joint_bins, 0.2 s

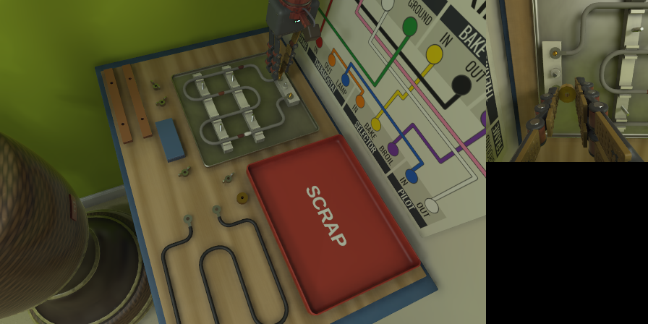R joints -13 40 21 61 0 56 -84, 753 170 100, 1 0 -100, -99 -13 -1, 22. Torso joints 261. Camera 473 -305 651, 19 41 -89, 95 -30 7

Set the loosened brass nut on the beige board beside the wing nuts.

135 103 141 156 128 112 121 32 128
